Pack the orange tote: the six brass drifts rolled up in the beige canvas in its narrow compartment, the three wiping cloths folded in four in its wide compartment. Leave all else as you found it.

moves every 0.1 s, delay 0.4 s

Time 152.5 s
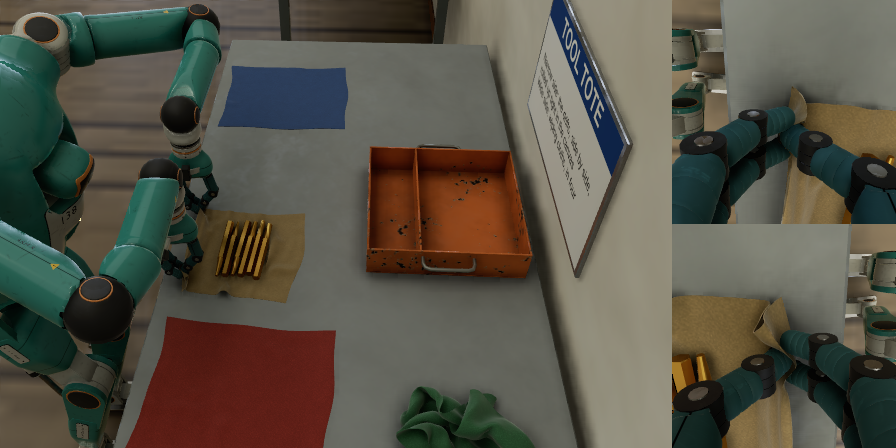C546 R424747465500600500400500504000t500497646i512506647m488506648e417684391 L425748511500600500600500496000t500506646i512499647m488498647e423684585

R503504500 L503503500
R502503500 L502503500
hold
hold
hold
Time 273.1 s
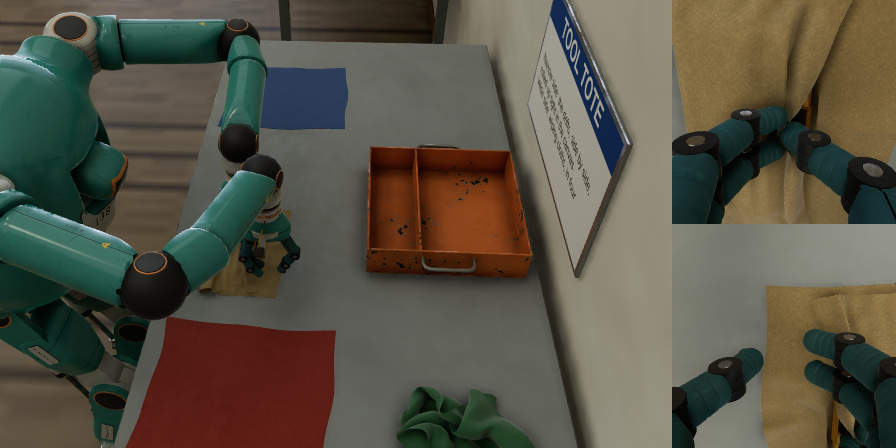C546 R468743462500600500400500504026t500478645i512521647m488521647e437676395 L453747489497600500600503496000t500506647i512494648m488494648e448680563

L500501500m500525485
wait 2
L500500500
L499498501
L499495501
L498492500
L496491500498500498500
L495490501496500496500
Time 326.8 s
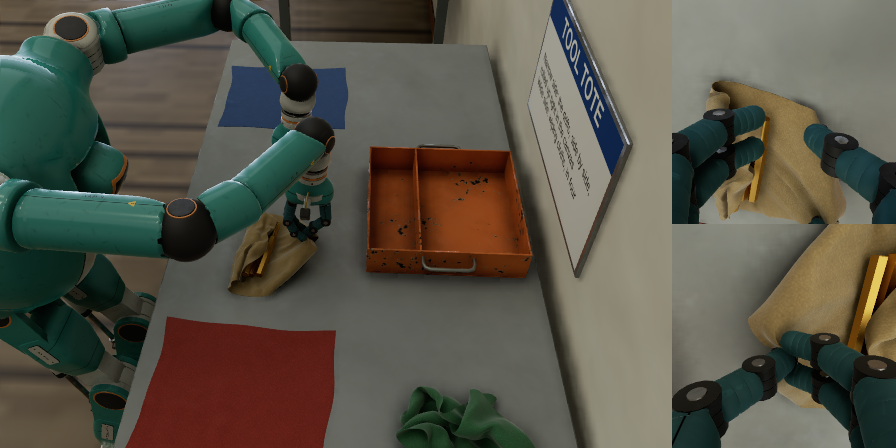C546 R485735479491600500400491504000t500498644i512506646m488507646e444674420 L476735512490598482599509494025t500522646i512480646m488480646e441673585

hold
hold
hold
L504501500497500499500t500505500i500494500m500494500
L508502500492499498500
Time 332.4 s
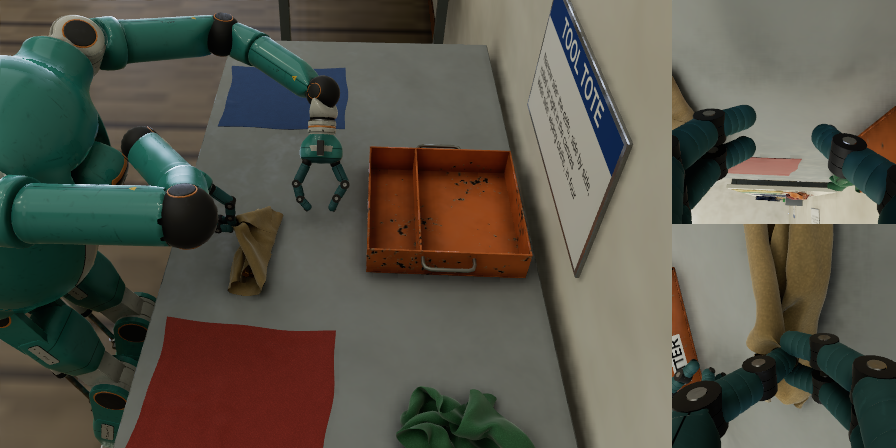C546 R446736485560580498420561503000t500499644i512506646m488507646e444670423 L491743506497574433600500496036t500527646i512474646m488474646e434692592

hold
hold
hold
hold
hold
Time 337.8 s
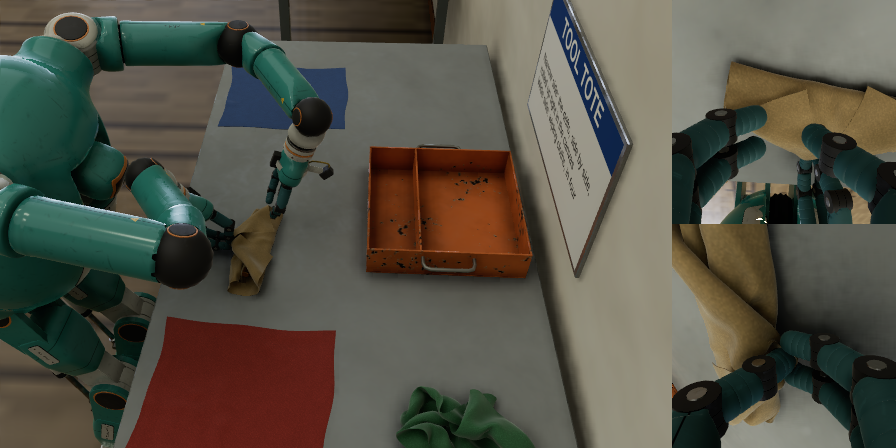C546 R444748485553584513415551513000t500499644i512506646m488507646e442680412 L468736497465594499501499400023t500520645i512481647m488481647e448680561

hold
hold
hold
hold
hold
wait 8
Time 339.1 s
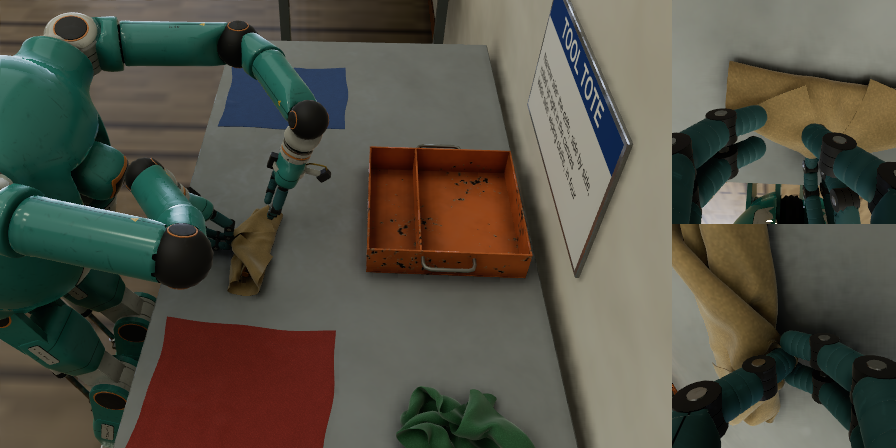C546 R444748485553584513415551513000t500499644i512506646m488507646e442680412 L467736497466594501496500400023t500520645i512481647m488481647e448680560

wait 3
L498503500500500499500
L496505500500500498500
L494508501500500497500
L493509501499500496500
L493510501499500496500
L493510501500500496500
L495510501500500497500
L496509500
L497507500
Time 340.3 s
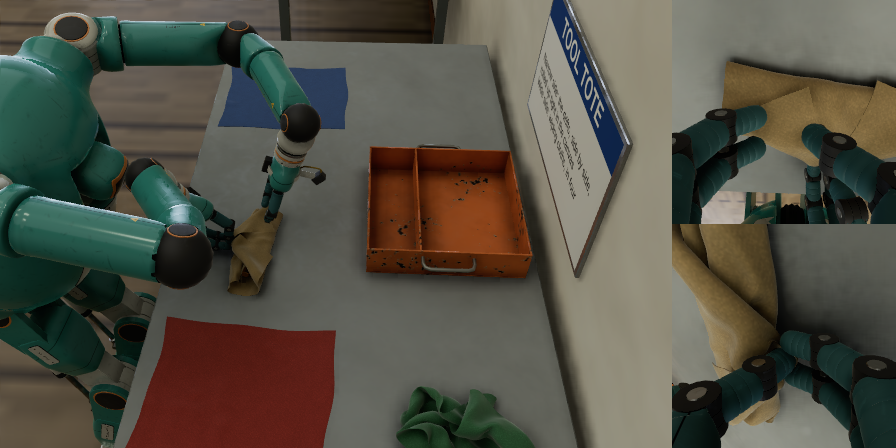C546 R444748485553584513415551513000t500499644i512506646m488507646e442680412 L465739498470595501496500400023t500520645i512481647m488481647e448681563

L498506500
hold
hold
hold
L500501500
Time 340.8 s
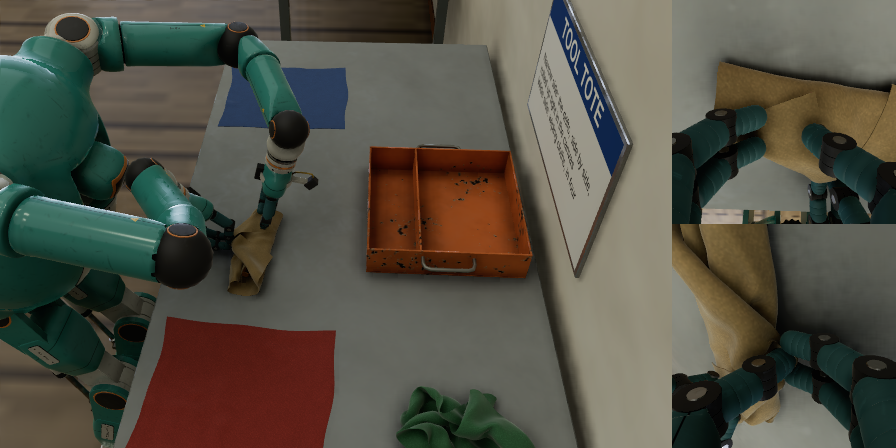C546 R444748485553584513415551513000t500499644i512506646m488507646e442680412 L463744498474597501496500400023t500520645i512481647m488481647e447684565

hold
hold
hold
L499501500
hold
hold
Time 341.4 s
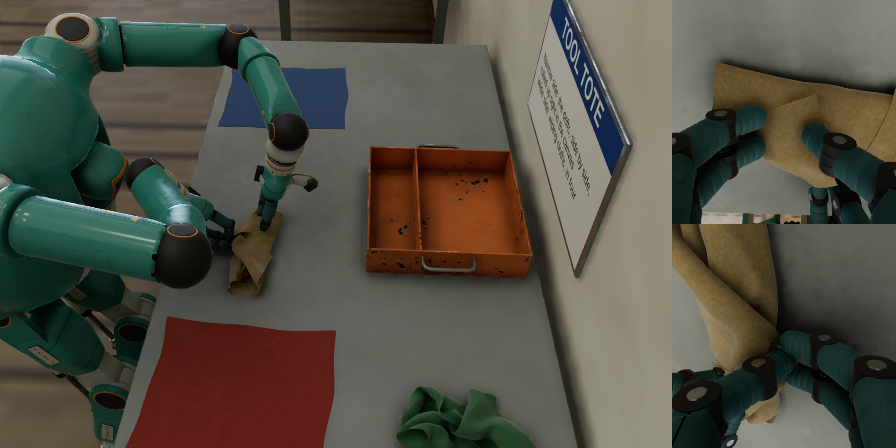C546 R444748485553584513415551513000t500499644i512506646m488507646e442680412 L463745498474597501496500400023t500520645i512481647m488481647e447684565

L500501500
hold
hold
hold
hold
L500501500
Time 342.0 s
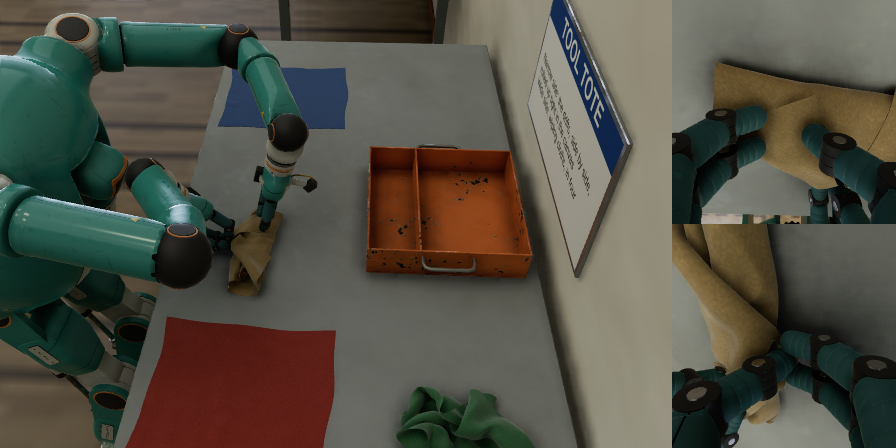C546 R444748485553584513415551513000t500499644i512506646m488507646e442680412 L462746498474597501496500400022t500520645i512481647m488481647e447684565

hold
hold
hold
Lt500495500i500505500m500506500
L499501500
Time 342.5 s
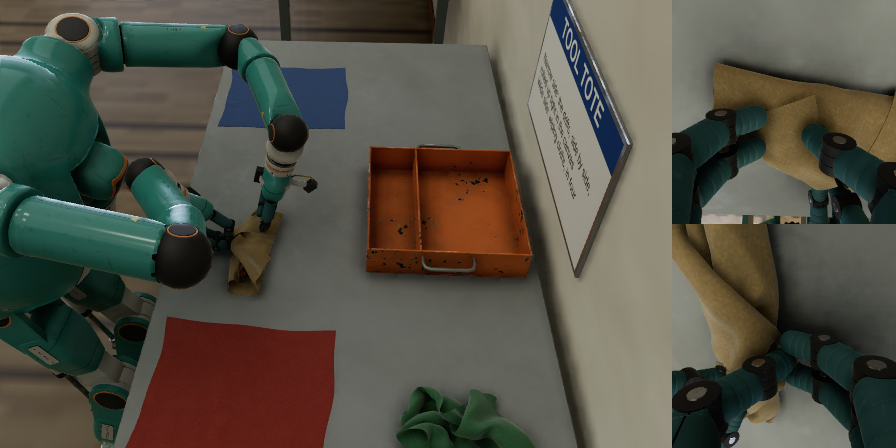C546 R444748485553584513415551513000t500499644i512506646m488507646e442680412 L462746498474597501496500400022t500520645i512481647m488481647e447685565

Lt500495500i500505500m500506500
Lt500495500i500506500m500506500
Lt500495500i500505500m500507499
Lt500495500i500506500m500507499
Lt500495500i500506500m500508499
Lt500495500i500506500m500507499
Lt500495500i500506500m500507499
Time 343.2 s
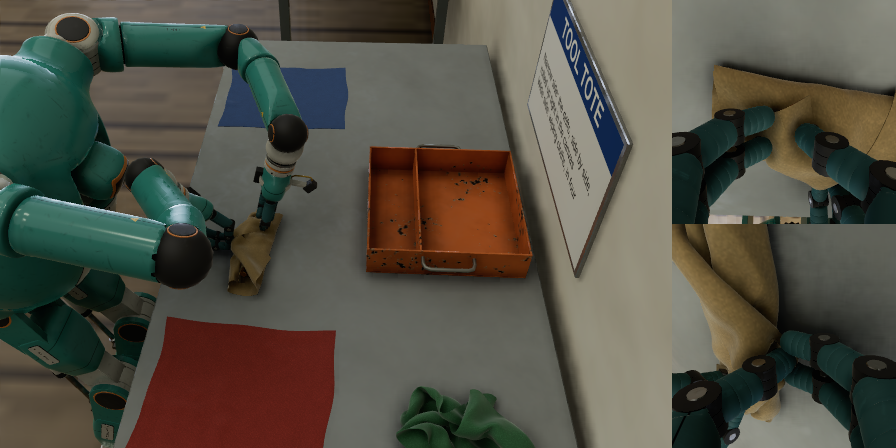C546 R444748485553584513415551513000t500499644i512506646m488507646e442680412 L462746498474597501496500400012t500515646i512486647m488485648e447685565

Lt500494500i500506500m500508499
Lt500494499i500505499m500503498
Lt500497499i500503499m500505498
Lt500485493i500513494m500514494
Lt500475485i500521489m500523490
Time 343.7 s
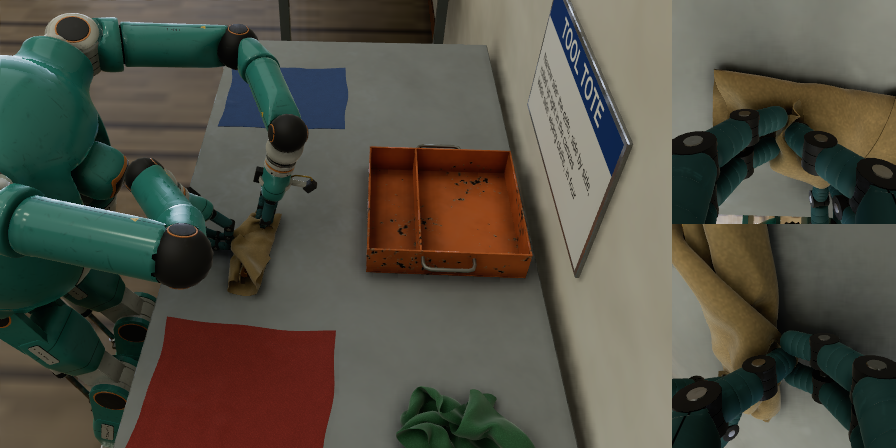C546 R444748485553584513415551513000t500499644i512506646m488507646e442680412 L462746498474596501496500400000t500509646i512495647m488490648e447685565

Lt500468479i500527484m500526486
Lt500469479
hold
hold
hold
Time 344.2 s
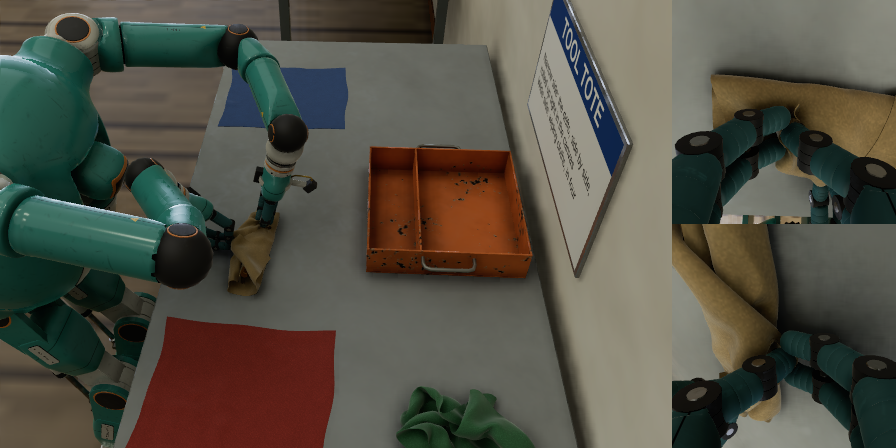C546 R444748485553584513415551513000t500499644i512506646m488507646e442680412 L462746498474596501496500400000t500506646i512496648m488494647e447685565

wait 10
L500499500
L500497500
L500495500
L500494500
L501494500
L501494500
L500496500e500493500
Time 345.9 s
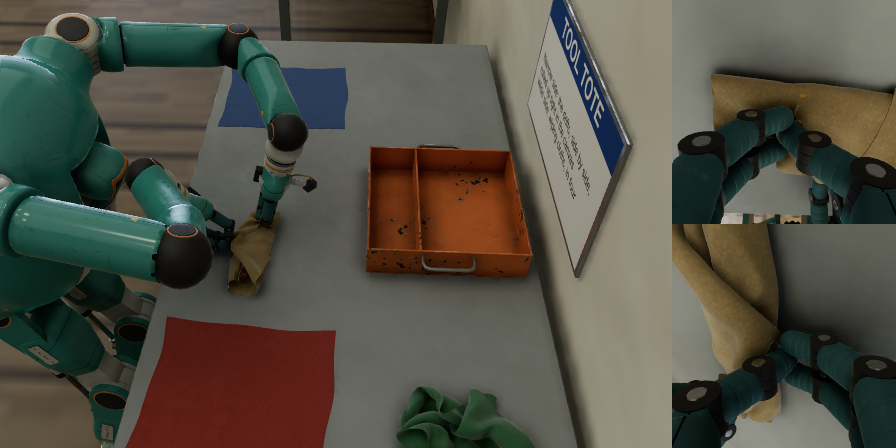C546 R444748485553584513415551513000t500499644i512506646m488507646e442680412 L462745498474596501496500400000t500506646i512498647m488495647e447684565

L500498500e500495500
hold
hold
hold
hold
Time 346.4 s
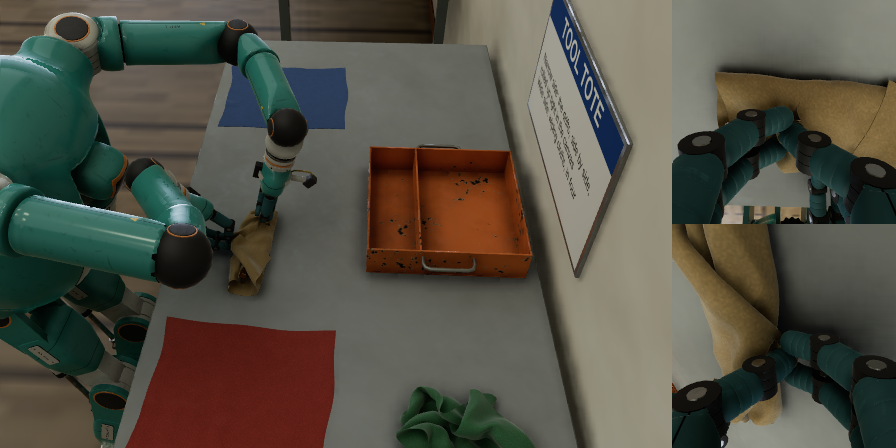C546 R444748485553584513415552513000t500499644i512506646m488507646e442680412 L462742498474597501496500400000t500506646i512498647m488495647e447682566

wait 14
Lt500472482i500523486m500523487
Lt500478487i500519490m500519491
Lt500483491i500514493m500514494
Lt500488494i500510495m500510496
Lt500491496i500508496m500508497
Lt500493497i500506497m500506497
Lt500494498m500505498
Lt500495498i500505498
Lt500496498i500504498m500504498
hold
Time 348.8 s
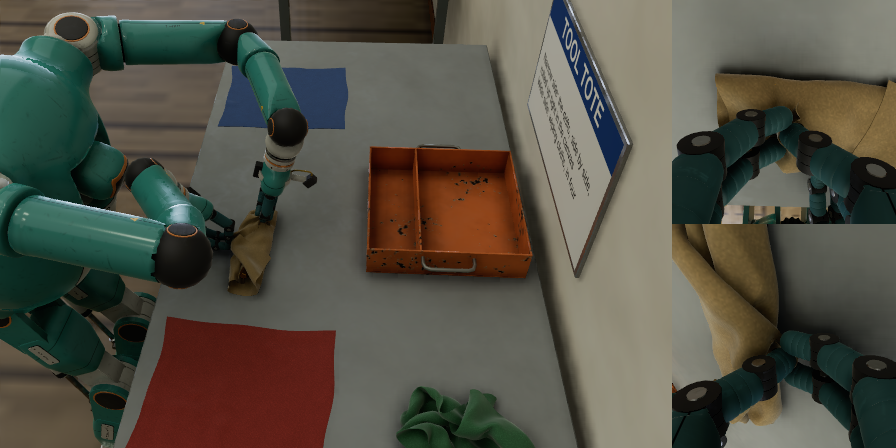C546 R444748485553584513415551513000t500499644i512506646m488507646e442680412 L462743498474597501496500400000t500506646i512497648m488494647e447682565

Lt500497499m500503499
Li500504498
hold
hold
hold
Lt500497499
hold
hold
Li500504499
hold
hold
Li500504498
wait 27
L500498500
L500497500
L500496500
L500497500
L500497500
L500497500
hold
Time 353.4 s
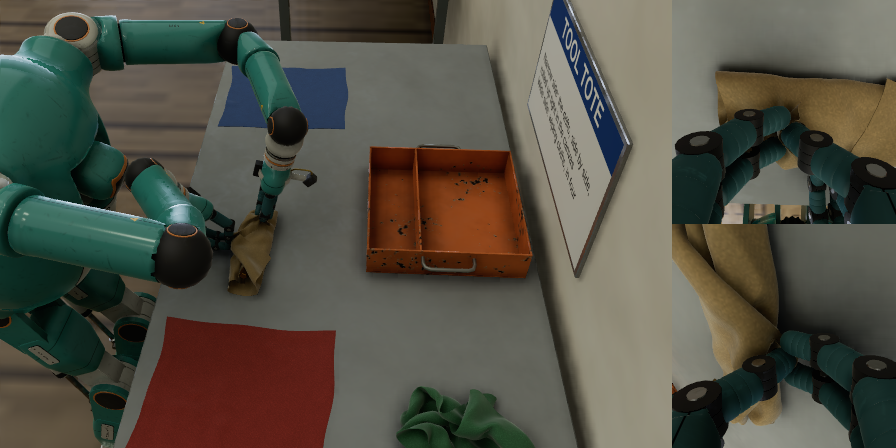C546 R444748485553584513415551513000t500499644i512506646m488507646e442680412 L462742498474597501496500400000t500507646i512496648m488494647e447682565

L500499500
hold
hold
hold
hold
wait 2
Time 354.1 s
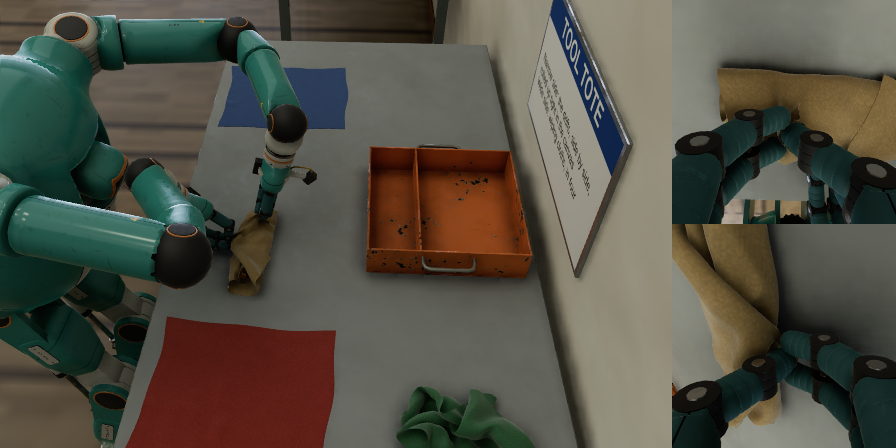C546 R444748485553584513415551513000t500499644i512506646m488507646e442680412 L462740498474597501496500400000t500507646i512496648m488494647e447681565

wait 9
L498499502499500498500t500495498i500505498m500504499
L496498503497500496500t500494497i500506497m500505498
L494498506495500494500
L492498507494500492500
L491497508493499492500
L491498508493499492500
L492500508493499492500
L492501508493499491500
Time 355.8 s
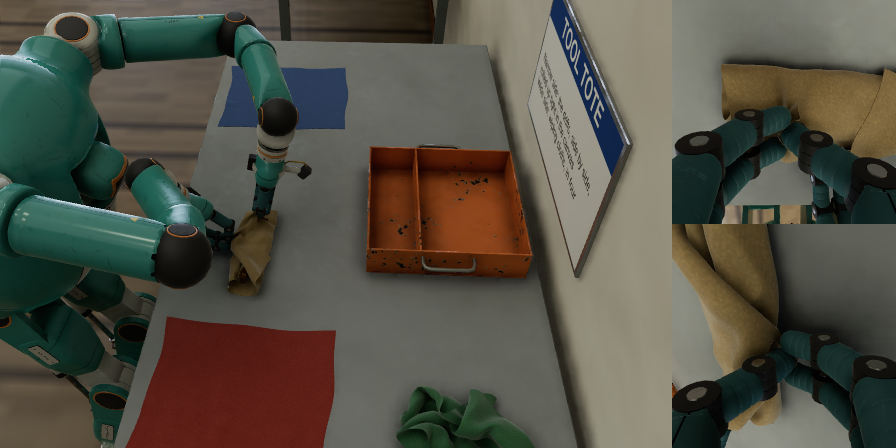C546 R444748485553584513415551513000t500499644i512506646m488507646e442680412 L461740500481598496496495400000t500507646i512496648m488495647e446680570

L491503508493498492500
L491504507493498492500
L492505507493498492500
L492505507493498492500
L492506507493498492500
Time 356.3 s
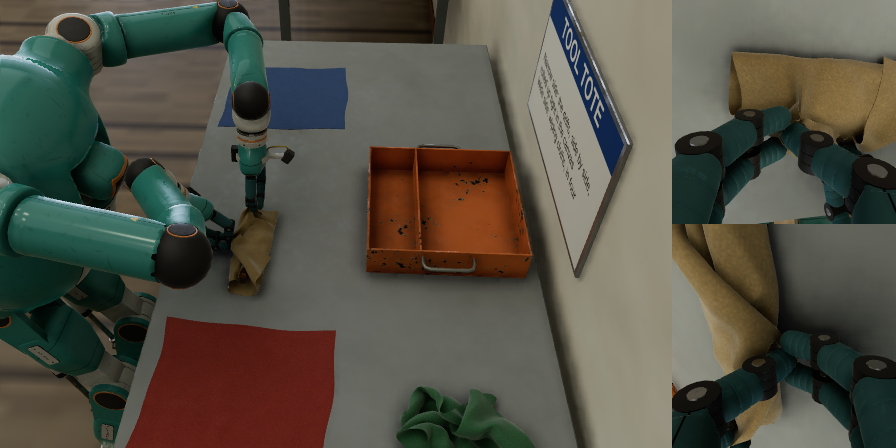C546 R444748485553584513415551513000t500499644i512506646m488507646e442680412 L456739503497599483496483402000t500507646i512496647m488495647e441680584

L492507506493498491500
L493508505493497492500
L494509504493497492500
L496509503494497493500
L496508502495498494500
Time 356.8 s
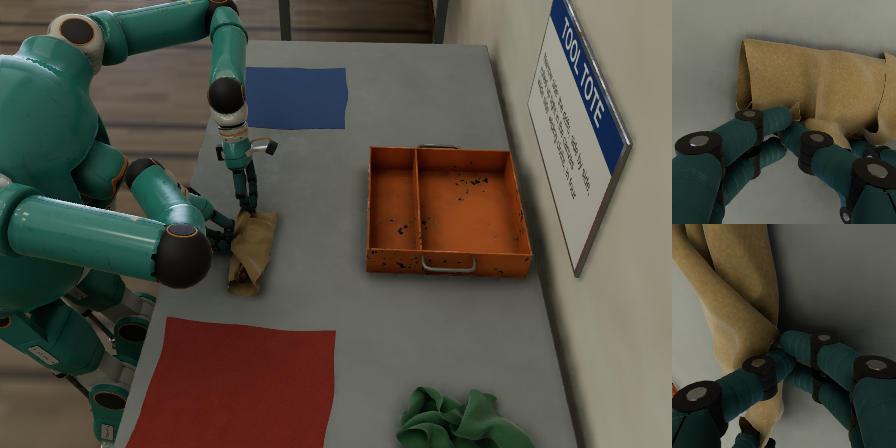C546 R444748485553584513415551513000t500499644i512506646m488507646e442680412 L452742507513595471496471404000t500507646i512496647m488495647e433683596

L497505502496498495500
L497504502497498497500
L498502501498499498500
hold
hold
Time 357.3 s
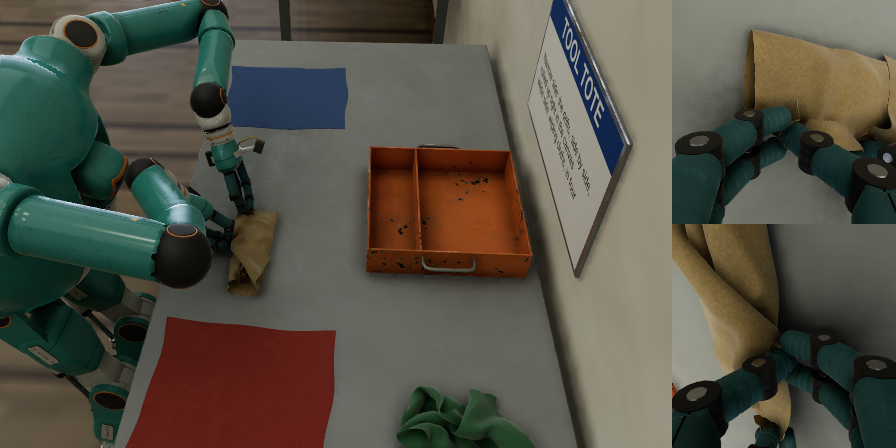C546 R444748485553584513415551513000t500499644i512506646m488507646e442680412 L450747508527588462496461408000t500507646i512496647m488495647e425688604

hold
hold
hold
hold
hold
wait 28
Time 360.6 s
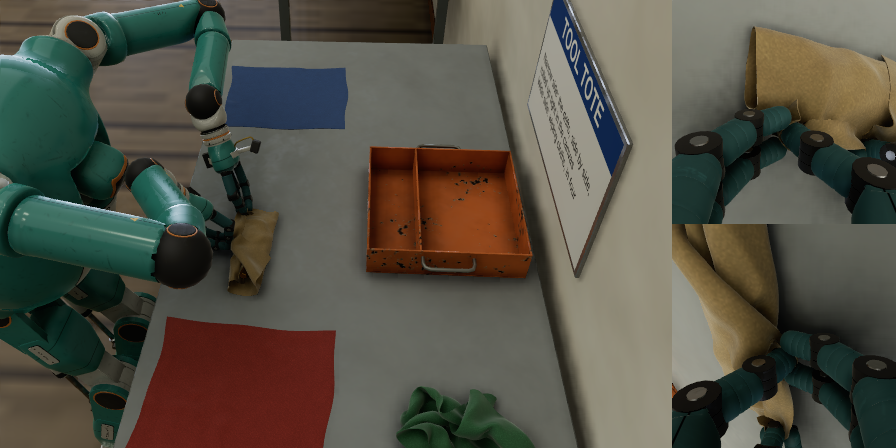C546 R444748485553584513415551513000t500499644i512506646m488507646e442680412 L449747509530587460496459409000t500507646i512496647m488495647e423689606

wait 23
Rt500524483i500478488m500479489
Rt500513491i500488493m500489494
Rt500493499i500504498m500503499
Rt500482501i500512500m500512501
Rt500480503i500514501m500514502
hold
Rt500495501i500505501m500504501
Ri500501500
Rt500501500
hold
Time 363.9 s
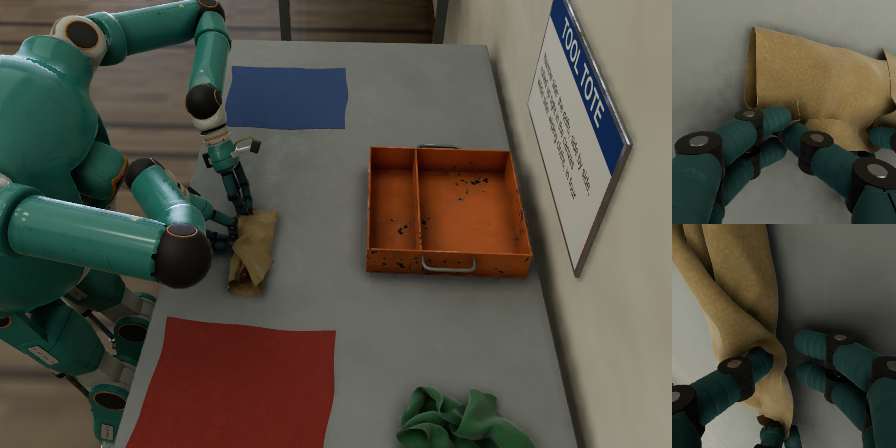C546 R444748485553584513415551513018t500482645i512517646m488517646e442680412 L449747509529587460496459409000t500507646i512496647m488495647e423689606

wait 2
R499499500
R499498500
R499497500
R498493499
R496488499500501501500
R496483498500502502500
R497481498500504503500
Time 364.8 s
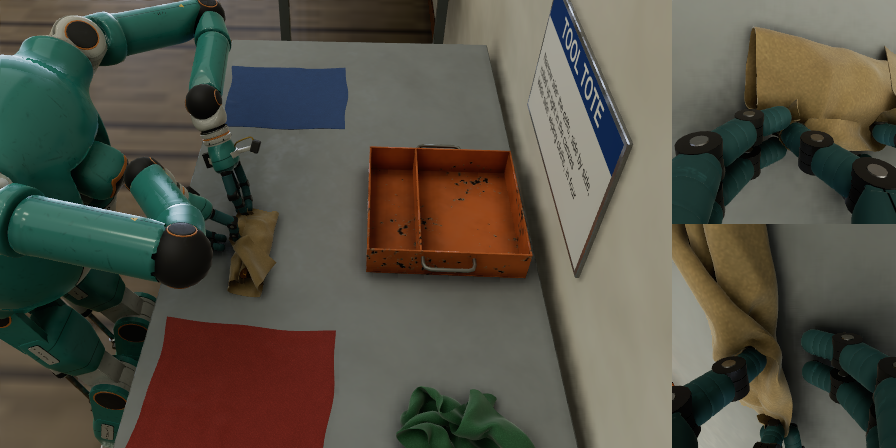C546 R443748485553584513415551513022t500480646i512519646m488519647e442680412 L449747509530587460496459409000t500507646i512496647m488495647e423689606

R502485497500509504500
R506490497500512506500e501490501
R508493497500514508500
R509493497500515508500
R509494497501515508500
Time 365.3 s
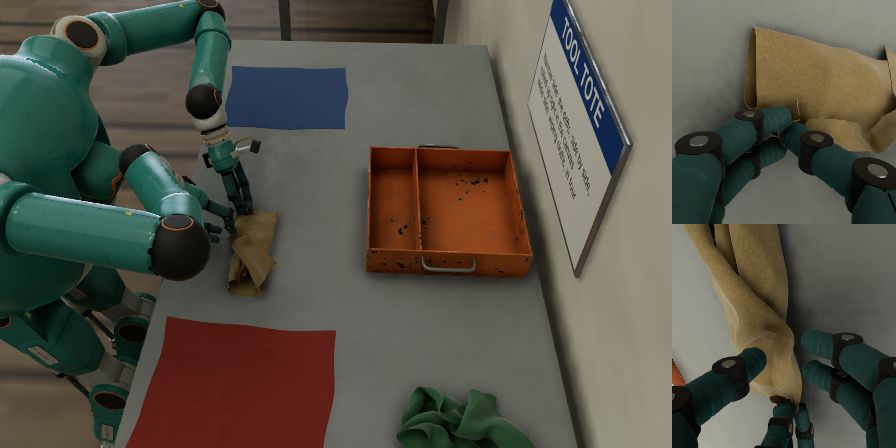C546 R442740484551586511414549517022t500480646i512519646m488519647e443675412 L449747509530587460496459409000t500507646i512496647m488495647e423689606

R509494497501514508500 Lt500493497
R509494496500515508500
R509493496500515508500
R509494497500515508500
R510494497501514508500
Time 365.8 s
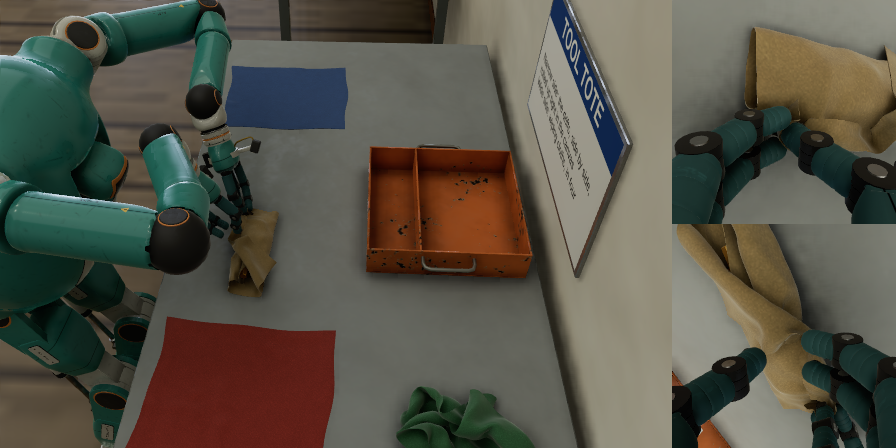C546 R446736482539592500416536540022t500480646i512519646m488519647e443672412 L449747509530587460496459409000t500507646i512496647m488495647e423689606

R510494496501514508500
R509494496500515508500
R509495496500515508500
R509497497500514508500
R509501496500514508500
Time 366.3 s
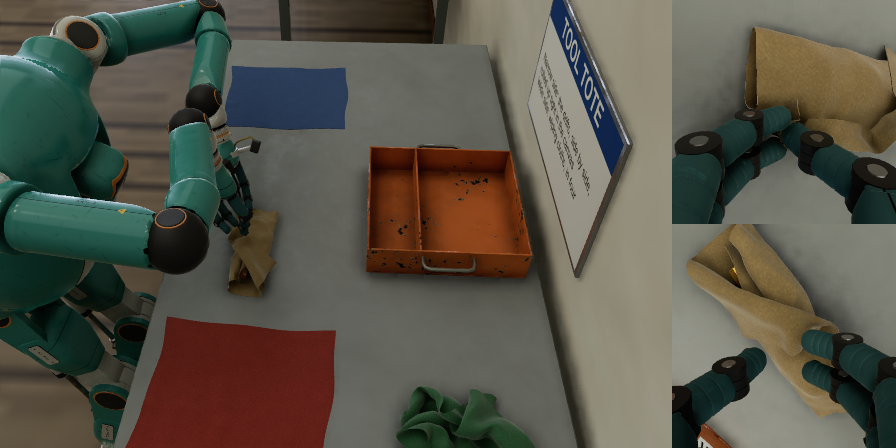C546 R450733481525596493424525560022t500480646i512519646m488519647e442671411 L449747509530587460496459409000t500507646i512496647m488495647e423689606

R509503497501515508500
R509504497501515508500
R509504496500515508500
R509504496500514508500
R509504497501514508500
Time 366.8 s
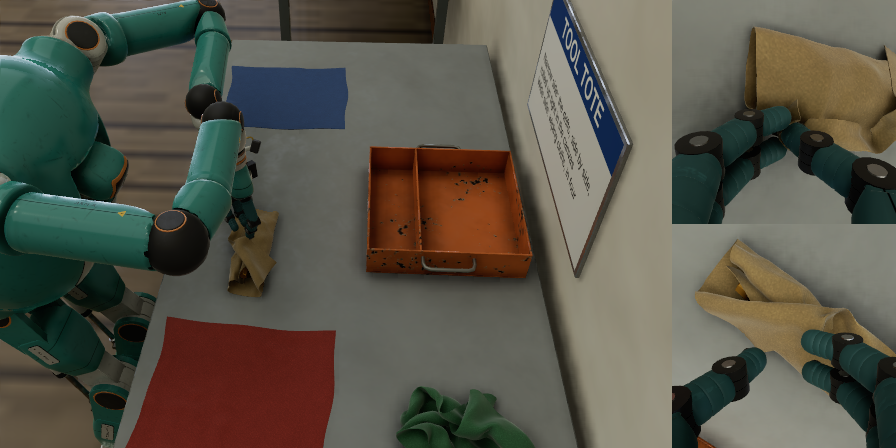C546 R455732478506599488442513581022t500480646i512519646m488519647e442672411 L449747509530587460496459409000t500507646i512496647m488495647e423689606

R509505497501514507500
R508505496500515507500e500503501
R508505496500515508500
R509504496500514508500
R509505496500514508500
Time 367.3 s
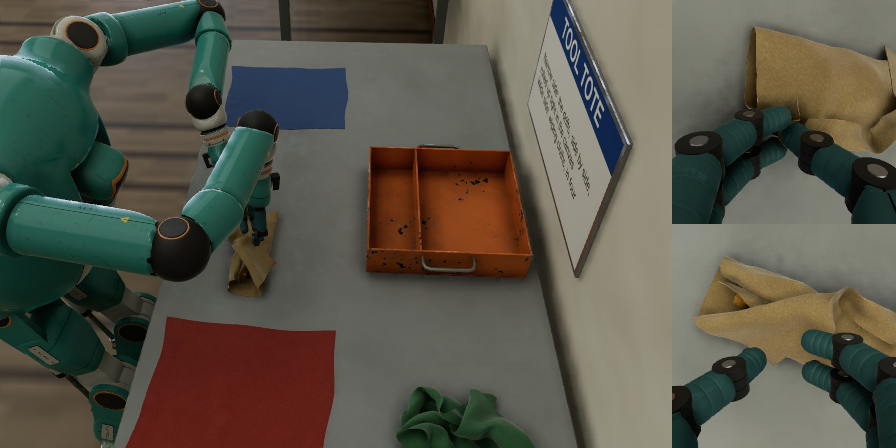C546 R459734476487599491465504594022t500480646i512519646m488519647e443675411 L449747509530587460496459409000t500507646i512496647m488495647e423689606

R508504497501513507500
R506503497501511506500
R505503497500509505500
R504502498500507503500
R503501499500504502500
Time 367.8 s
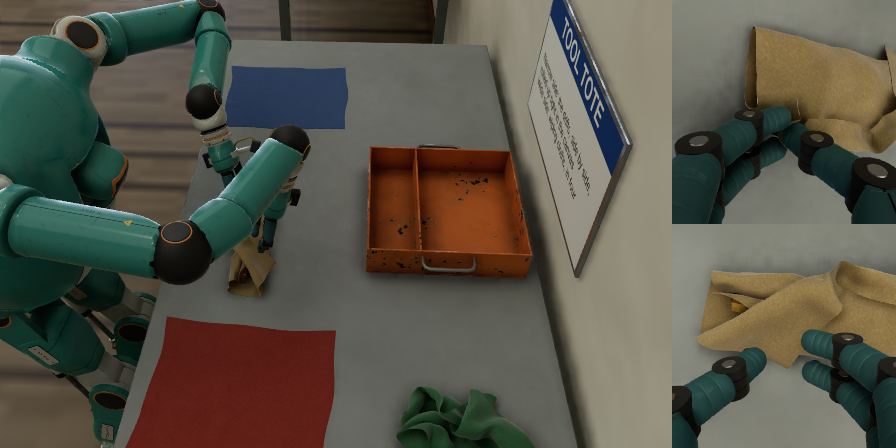C546 R464736474471596497491501600022t500480646i512519646m488519647e443678412 L449747509529587460496459409000t500507646i512496647m488495647e423689606

R501500500500502501500
hold
R500500500
hold
hold
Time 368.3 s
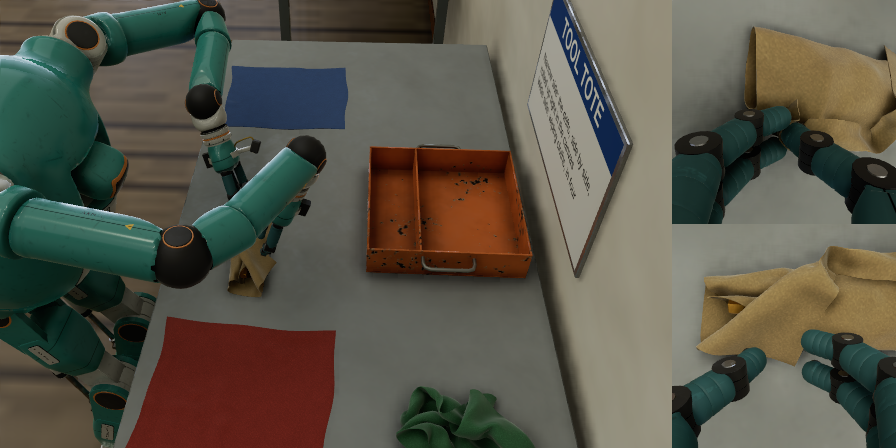C546 R466737473464593502504500600022t500480646i512519646m488519647e442680412 L449747509530587460496459409000t500507646i512496647m488495647e423689606

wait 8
R501504500500500502500
R502507499500500504500
R503511498500500506500
R505512498500500507500
R504514498500500508500
R503513499500500507500
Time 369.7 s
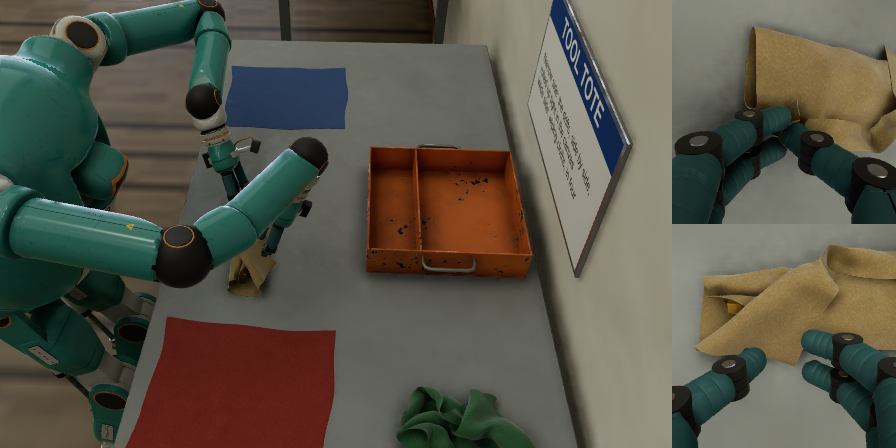C546 R466738473463593502504500600022t500480646i512519646m488519647e443681413 L449747509530587460496459409000t500507646i512496647m488495647e423689606

R500512499501500504500
R497510500500500502500
R496508500
R497506500500500500500
hold
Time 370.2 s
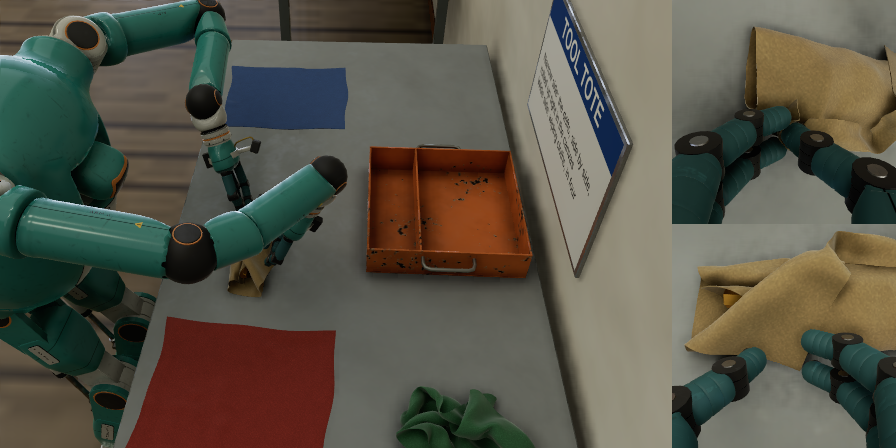C546 R468745472451587502504500600022t500480646i512519646m488519647e443686419 L450747509529587460496459409000t500507646i512496647m488495647e423689606

R500501500
hold
hold
hold
hold
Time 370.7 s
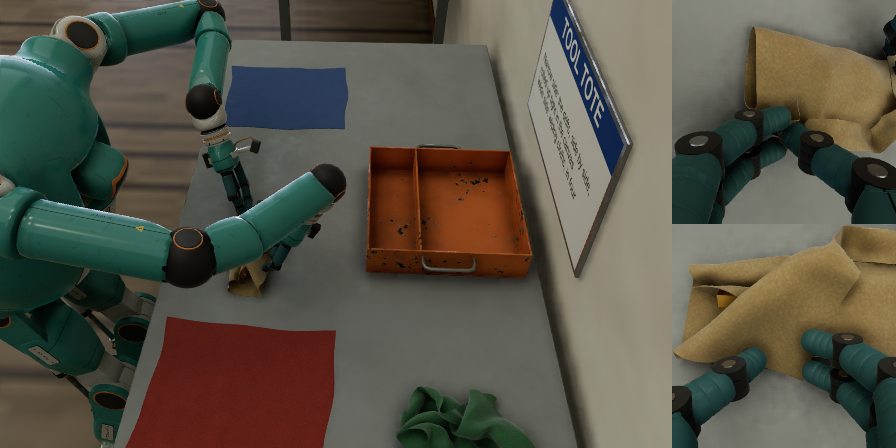C546 R466748472450587502504500600022t500480646i512519646m488519647e443688419 L449747509530587460496459409000t500507646i512496647m488495647e423689606

hold
hold
R499500500
R499501500
R499502500
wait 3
R500501500t500505500i500496501m500494500
R499501500
R499501500t500506500i500495500m500494500
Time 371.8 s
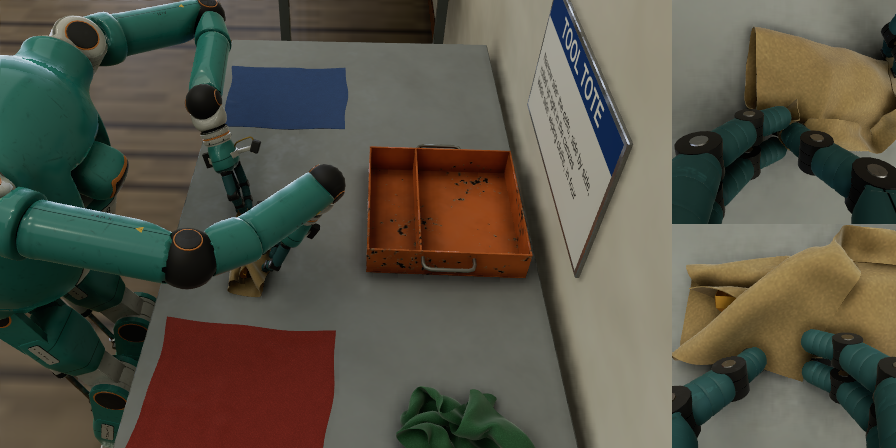C546 R466749472450587502504500600022t500480646i512519646m488519647e443689419 L449747509530587460496459409000t500507646i512496647m488495647e423689606

Rt500505500i500494500m500494500
Rt500505500i500494500m500494500
Rt500506500i500494500m500494500
Rt500506500i500494500m500494500
Rt500506500i500494500m500494500
Rt500506499i500494499m500494499
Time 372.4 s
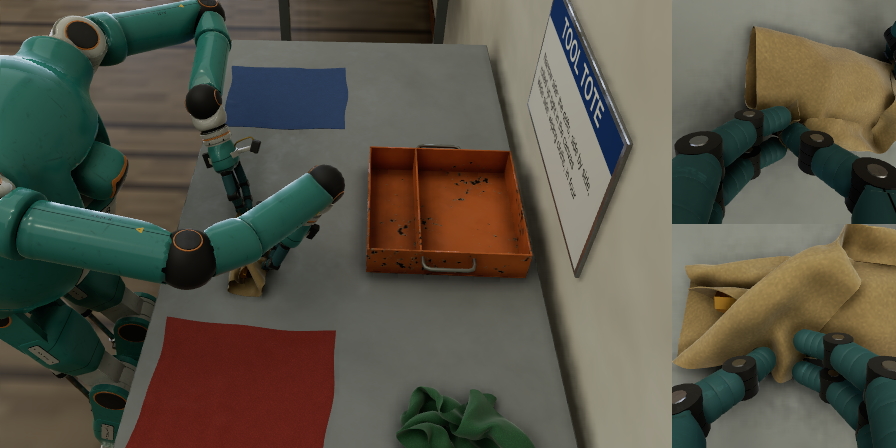C546 R466749472450587502504500600009t500487646i512513647m488512647e442689418 L449747509530587460496459409000t500507646i512496647m488495647e423689606

Rt500506499i500493499m500494499
Rt500503499i500498499m500497499
Rt500514493i500490495m500488494
Rt500525485i500481490m500479489
Rt500532478i500475485m500473484
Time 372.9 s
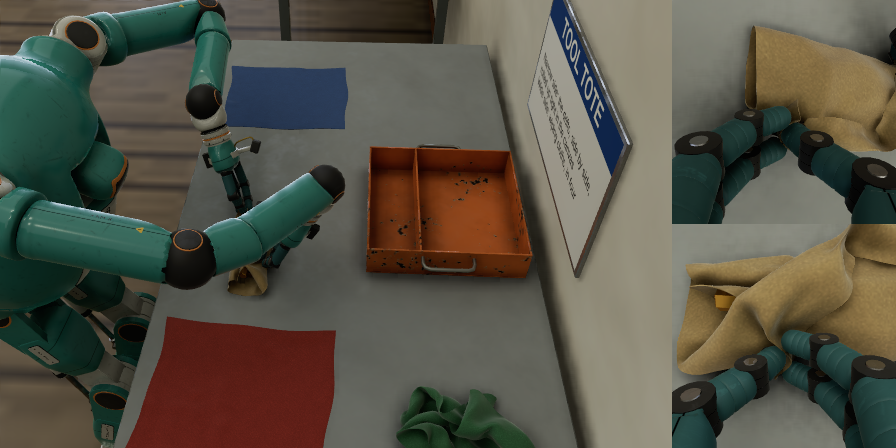C546 R466749472450587502504500600000t500493646i512506647m488506648e442689418 L449747509529587460496459409000t500507646i512496647m488495647e423689606

Rt500527484i500479489m500477488
Rt500521488i500485492m500482491
Rt500516492i500489495m500487494
Rt500513494i500491496m500489495
Rt500510495i500493497m500491496
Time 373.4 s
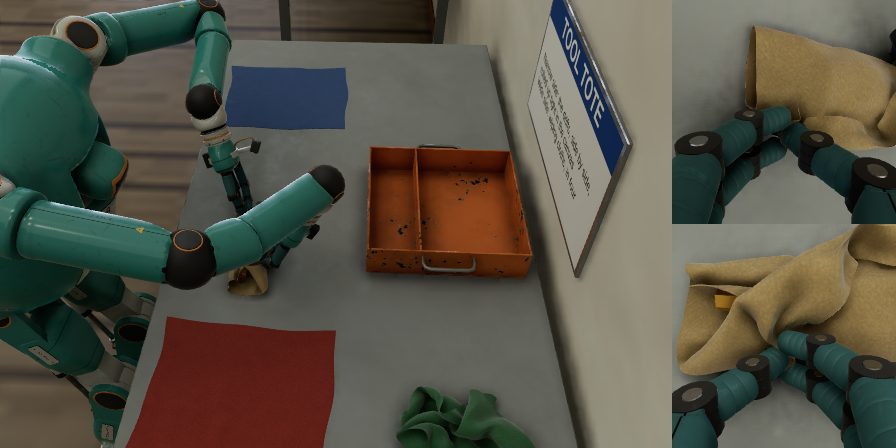C546 R466749472450587502504500600000t500494646i512504646m488504647e442689419 L449747509529587460496459409000t500507646i512496647m488495647e423689606

Rt500508497i500495498m500493497
Rt500506498i500496499m500494498
Rt500505498i500497499m500495498
R501499500
R501498500t500503498i500498499m500497498
R502496500
R503495500t500503499
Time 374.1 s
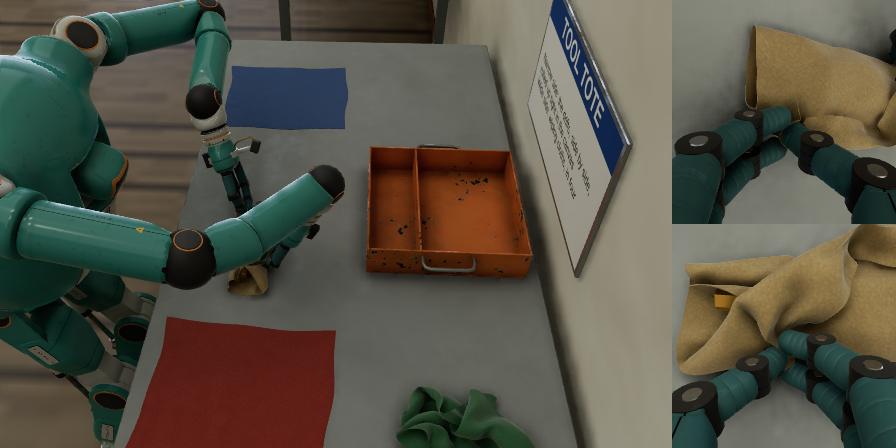C546 R466749472450587502504500600000t500494646i512505647m488504648e442689418 L450747509530587460496459409000t500507646i512496647m488495647e423689606

R504494500
R503495500m500496499
R502497500
hold
hold
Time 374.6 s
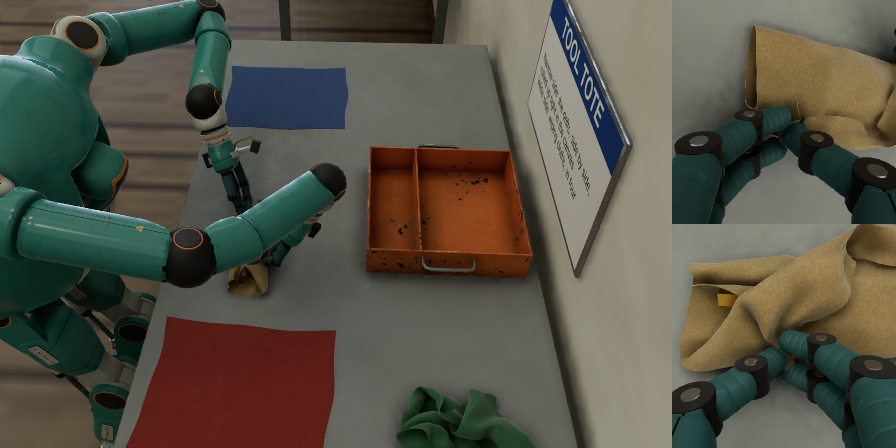C546 R466748472450587502504500600000t500493646i512505647m488505647e443688419 L449747509530587460496459409000t500507646i512496647m488495647e423689606

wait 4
R498497499500500498500e500494493
R497494497501500496500t500506498i500496499m500494498e499492486
R495491496502500494500
R494489495503501492500
R492487494503501490500i500496498
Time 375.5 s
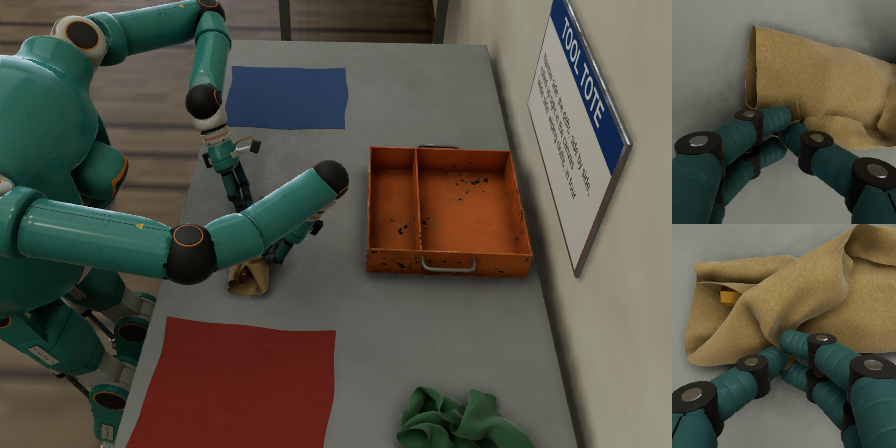C546 R467746472450587502504500600000t500493646i512505647m488505648e443687420 L449747509530587460496459409000t500507646i512496647m488495647e423689606

R492486494503501490500
R491489494503500490500
R491491494503501490500
R490494494503501489500
R489496494503501490500
